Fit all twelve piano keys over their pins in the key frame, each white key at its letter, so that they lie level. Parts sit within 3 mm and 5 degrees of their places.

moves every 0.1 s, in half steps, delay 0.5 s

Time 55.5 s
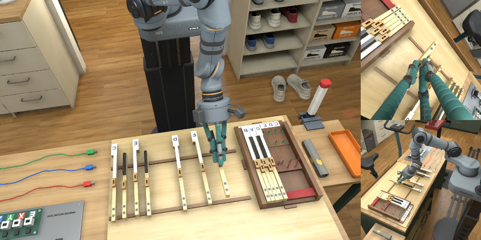C550 R528688367510582443511442419015e518569411

R585502505498500496500
R568506502
R550510502498500498500
R532512501
R516514501
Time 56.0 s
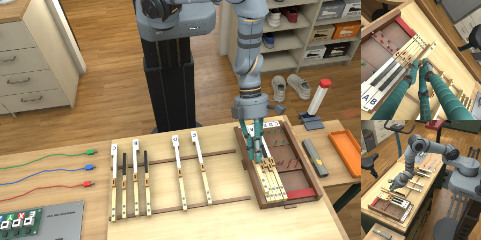C550 R558688369511581442510441420015e538571419

R506508500
hold
hold
hold
R500502502498500502500
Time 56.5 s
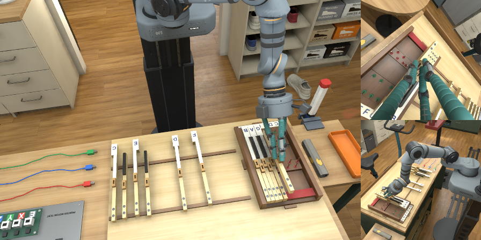C550 R575690370512580441509440420015e549575423

R498504502498500504500
R500506502
R502510500
R500512500
R498512500
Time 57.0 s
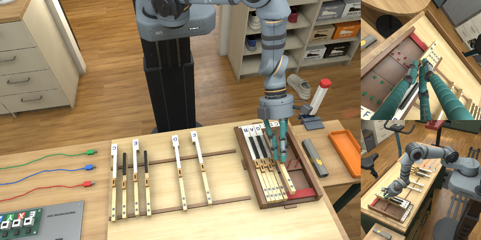C550 R575691370512580441509440420015e550577423

R500510500
R502510500
R500510500
R500512500
R500512502
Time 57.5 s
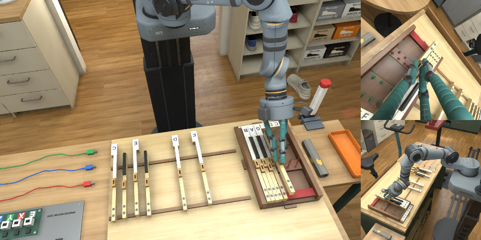C550 R575693370510580440510440421015e551579423

R500510502
R500510500
R500510500
R500506500
hold
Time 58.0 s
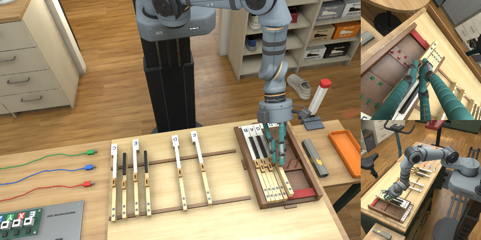C550 R575697370511580440510440421015e552582423

hold
R500500500498500500510
R500500500500500500504
R500500500500500500500
hold
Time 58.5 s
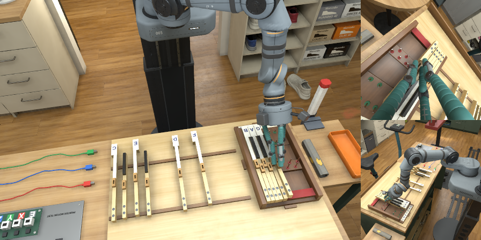C550 R575699370511580440510440421015e552584423

hold
hold
R494484502
R486472503
R466472505502500500500
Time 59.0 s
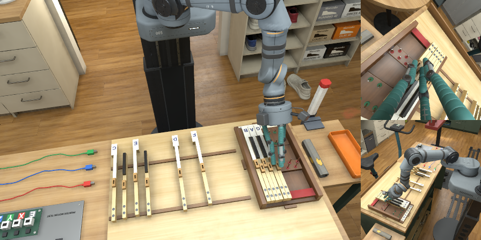C550 R576699370511579440510439421019e552584423

R442482507
R422492508502500502500
R408498510504500502500
R405500512504500502500
R405502514504500502500
R407502514
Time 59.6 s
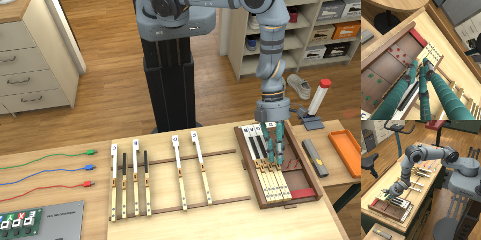C550 R572695371511580440510439421019e550579423

R407500512502500502500
R405502512504500504500
R405502512
R413502511504500502500e447498470
R421504511
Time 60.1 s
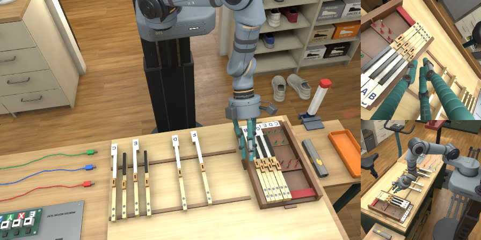C550 R548694373510581443511442419019e536575419

R434506507502500502500
R446508506502500502500
R462514505
R478516504
R492510501
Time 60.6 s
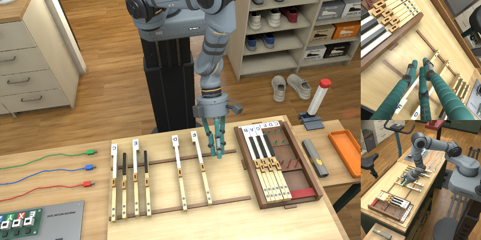C550 R523694376509583445512444418019e521574412

hold
hold
hold
R505516490500500502505
R510532479
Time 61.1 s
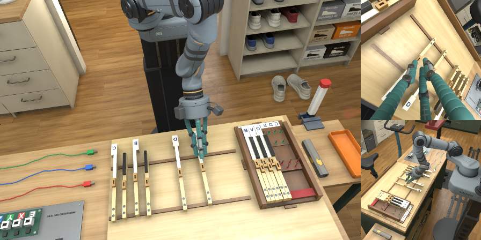C550 R510696378508584446512445417019e512577408

R508536477
R504532480
R501526484
R501520488
R502510494
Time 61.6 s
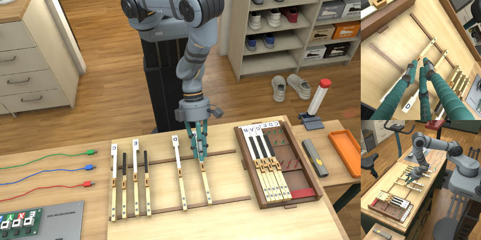C550 R511699376508584446513445417023e513579407

hold
hold
hold
R500500500500500500487
hold
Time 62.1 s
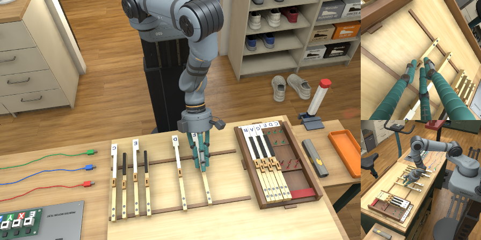C550 R512707372507584446513445417024e512586404

hold
hold
hold
hold
hold
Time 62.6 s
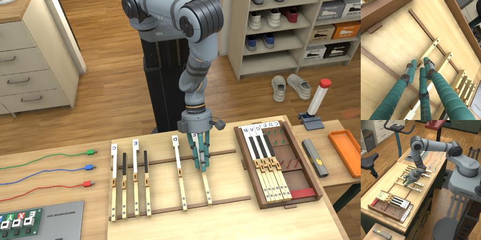C550 R512707372508584446513445417020e512587403

R500500500500500500506
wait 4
R500484500
R500468500
R500452500
R504440500
R524434500
R550438502498500502500
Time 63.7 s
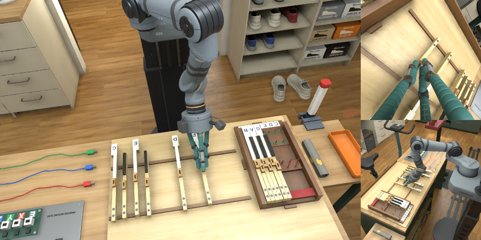C550 R512707372508584446513445417015e512587403

R579460504496500502500
R598484502
R606496501496502500500
R606498501
R605498503496500502500
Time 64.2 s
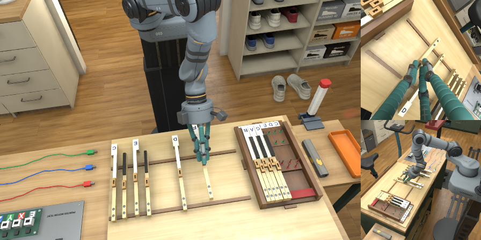C550 R514693372508584446513446417015e511573407

R605498503
R605498503496500500500
R603500504
R595500502
R584500501496500500500
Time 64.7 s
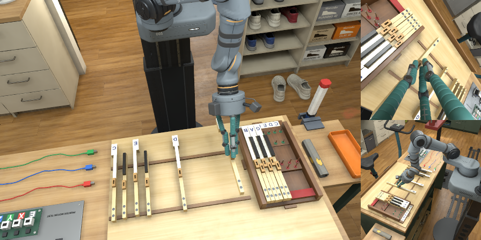C550 R539688373506583444513444418015e530568417

R566506503
R550510502
R532512499
R516512499
R504508500
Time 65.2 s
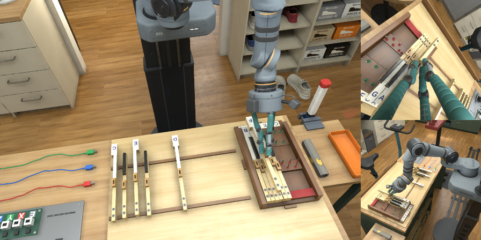C550 R566688374505582443513443419015e548571425

hold
R500500500
hold
hold
R500502502
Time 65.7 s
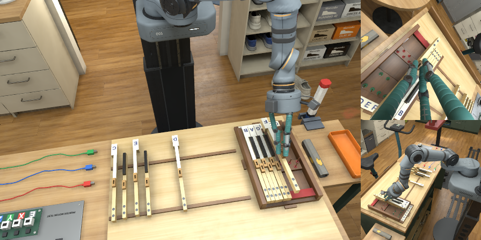C550 R578691375505581442513442420015e557576428

R500506502
R500510502498500502500
R500510500
R500510500
R500512500
R498512500
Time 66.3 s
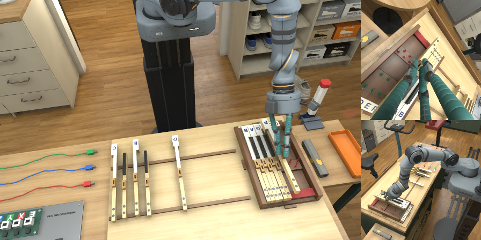C550 R579691375505581442513442420015e557576428

R500512500
R500510500
R500510502
R500510502
R500512502
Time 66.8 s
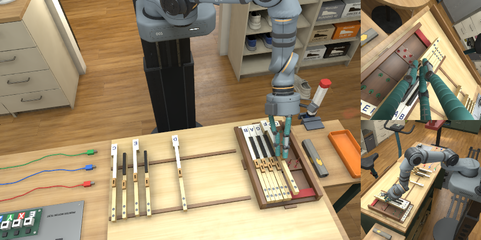C550 R579695375504581441514441420015e558580428

R500512500
R500510500
hold
hold
hold
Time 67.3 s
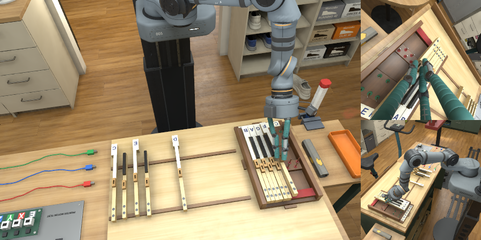C550 R579697375504581441514441420015e559582427

R500500500500500500510
R500500500500500500504
hold
hold
hold
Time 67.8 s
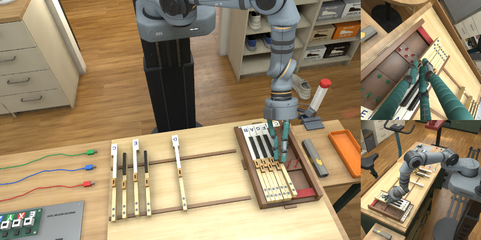C550 R579699375504581441514441420015e559584427

hold
R494484500
R484470499
R460470499
R436482497502500500500
R415492495
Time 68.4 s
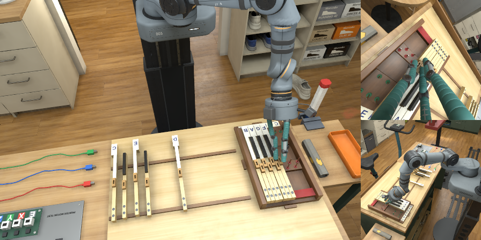C550 R579699375504581441514441420019e559584427

R401498494
R395500497502500498500
R396500499
R396502499
R397502496502500500500
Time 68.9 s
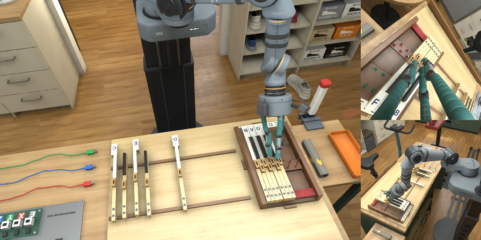C550 R571694375505581441514441420019e553578426

R395502497
R395500497502500500500
R395500497
R395500497
R395502497502500500500
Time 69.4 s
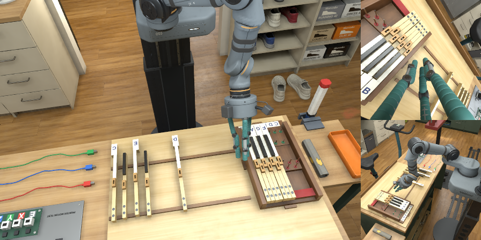C550 R543693373506581442513442420019e536575418

R395502497
R393500497
R395500497502500498500
R395500497
R395500497
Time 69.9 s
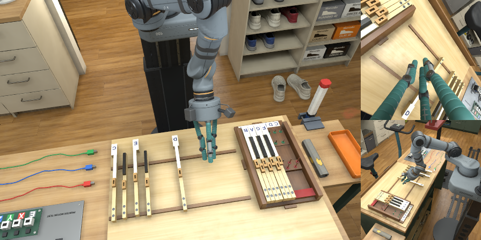C550 R512693372506582443513443419019e510575407

R395500497
R397500496
R401500496
R411502497502500498500
R426504498
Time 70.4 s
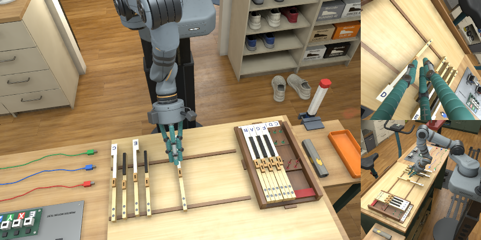C550 R486694371507583444513444418019e486575400

R440506499
R460510497
R478514500
R490510499
hold
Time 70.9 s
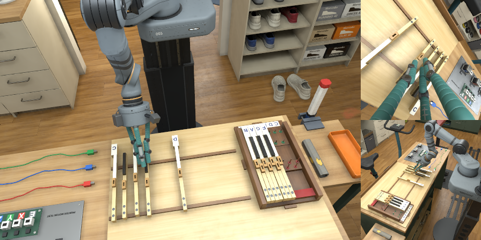C550 R460694370508583445512444418019e454575400

hold
hold
hold
R509518489500498502505
R516536481
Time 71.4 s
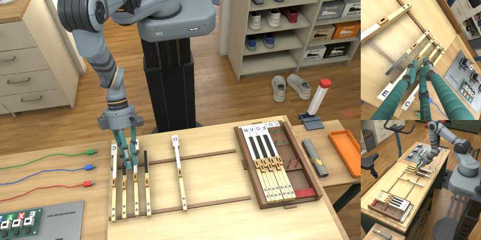C550 R450696369508583445512444418019e442577402

R512540477
R504534480
R501526486
R499520490
R500512494
R502504498
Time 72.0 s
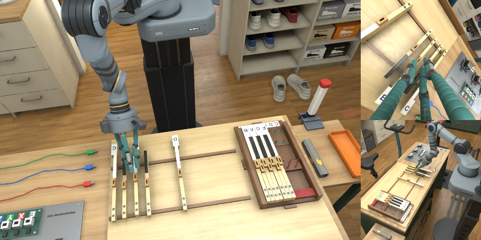C550 R452700367508583445513444418025e444581400

hold
hold
R500500500500500500487
hold
hold
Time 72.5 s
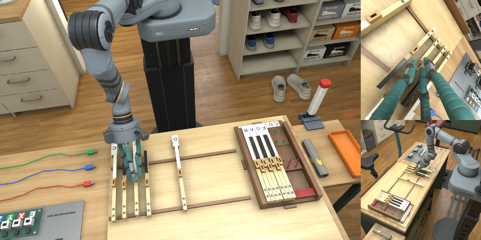C550 R452707364508583445513444418024e445587397

hold
hold
hold
R500500500500500500506
hold
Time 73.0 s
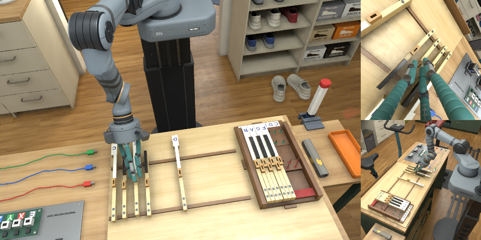C550 R453707363508583445513444418016e446587397

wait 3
R500484500
R502468500
R502450500
R506438500
R528434502
R554438504
R585460505498500498500
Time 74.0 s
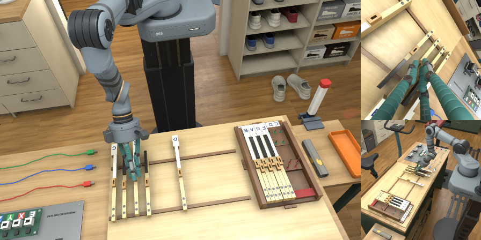C550 R453705363508583445513444418015e446586398

R605486507
R609498509
R609500509
R611500509500500498500
R609500509
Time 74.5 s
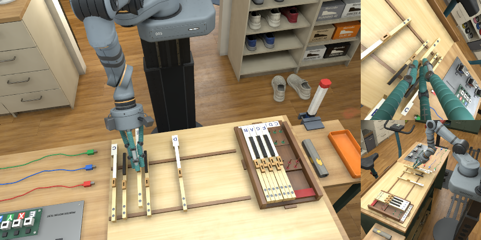C550 R461689364508583445513444418015e452570402

R609500509498500498500
R609500509
R609500509
R609500509500500498500
R609500509498500498500
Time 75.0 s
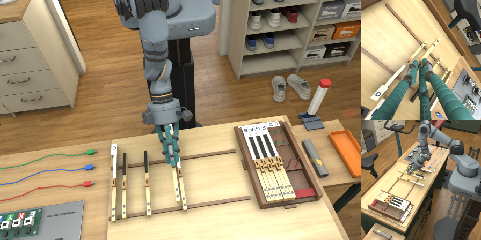C550 R490688367509583444512444418015e482569402

R609500509498500498500
R609498509
R609498509
R607498509498500498500
R607498507
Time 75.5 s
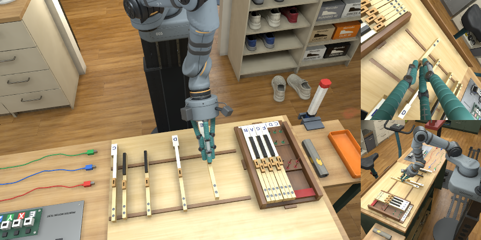C550 R520688369510582443511443419015e511569409

R609498507498500498500
R607500507
R599500508498498498500
R587502507
R569504506498500498500
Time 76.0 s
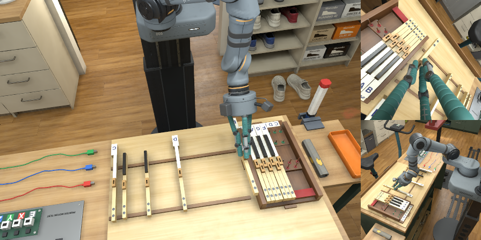C550 R549688372510581443510442419015e533570418

R550510504
R532512501
R516514501
R506508500500500498500
R502502500
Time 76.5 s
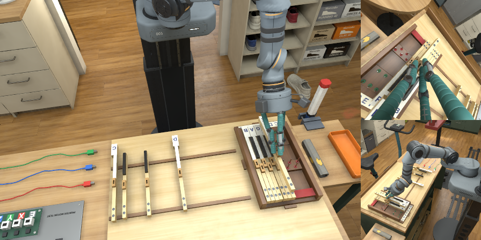C550 R576689375511581442510441420015e550573426

hold
hold
hold
hold
R498502500500500502500
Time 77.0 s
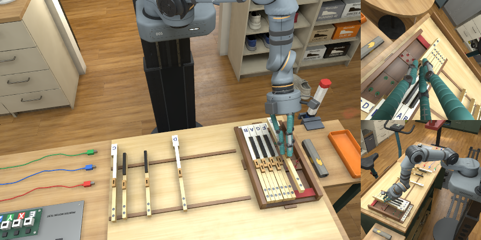C550 R582692375512580441509440420015e555577428

R498508500
R500510500
R500510500
R500510500
R500512500
R500512500
R500510500
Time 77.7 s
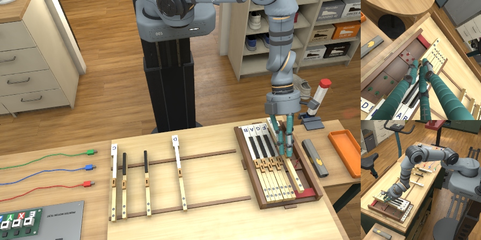C550 R582692375511580442510441420015e555578428

R500508500
R500510500
R500510500
R500510502
R500510502
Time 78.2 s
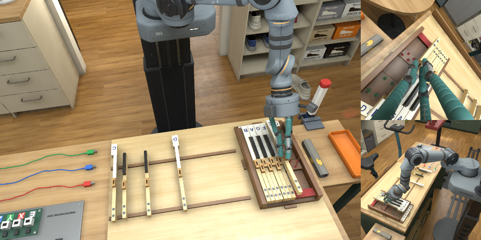C550 R582696375511580441510440420015e556581427

hold
R498504500
hold
hold
R500498500500500500510
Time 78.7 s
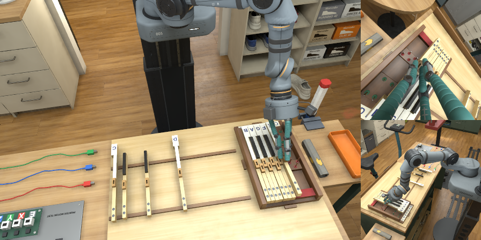C550 R582698375511580441510441420015e557583427

R500498500500500500504
hold
hold
hold
hold
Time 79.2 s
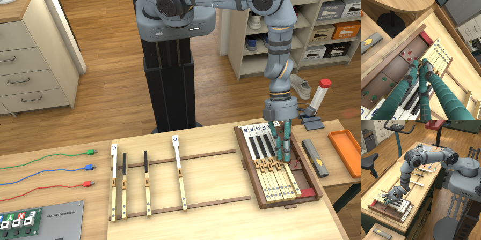C550 R581699375511580442510441420015e557584427

R494486500
R482470499
R458470497
R433482495502500502500
R413494491
R401498490
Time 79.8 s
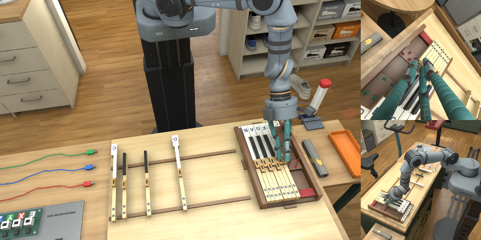C550 R581699375511580442510441420019e557584427

R393502493
R393500493
R393500491502500502500
R393502491
R393502493e431500462
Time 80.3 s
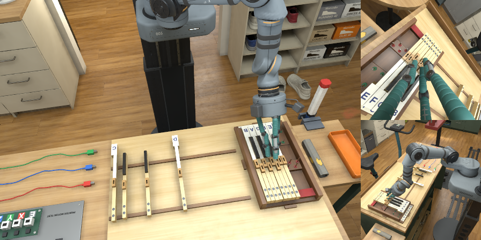C550 R568694374511581442510441420019e548577424

R393500493e428498460
R393500491502502502500
R393502491
R393500491
R393500493
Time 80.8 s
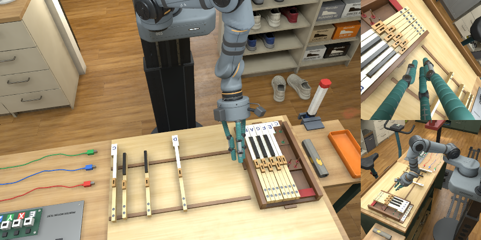C550 R539694371510581443511442419019e529575415

R393500493500500502500
R393500491
R393500491502500502500
R393502491
R399502492
